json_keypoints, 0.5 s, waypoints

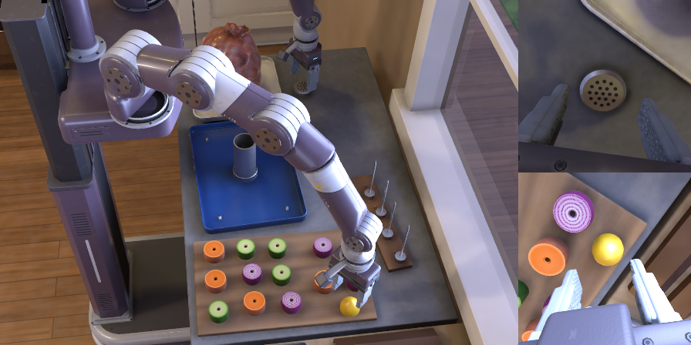R 468 -476 886, -1 0 -100, 65 -76 -1, 56. L 484 259 848, 0 0 -100, -42 91 0, 76. Base. Camera 182 -1234 2195, 8 65 -76, 99 -12 0
{"right": {"points": [468.3, -476.4, 1006.0, 443.0, -447.0, 886.3, 492.3, -504.9, 885.7]}, "left": {"points": [484.3, 259.3, 968.3, 463.9, 302.5, 848.3, 504.5, 215.6, 848.4]}, "base": [0.0, 0.0, 0.000]}

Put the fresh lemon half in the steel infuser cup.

{"right": {"points": [475.5, -474.6, 999.0, 450.9, -446.7, 878.8, 500.9, -504.0, 879.3]}, "left": {"points": [484.3, 258.8, 968.3, 464.2, 302.5, 848.3, 504.8, 215.6, 848.3]}, "base": [-0.2, 0.0, 0.000]}
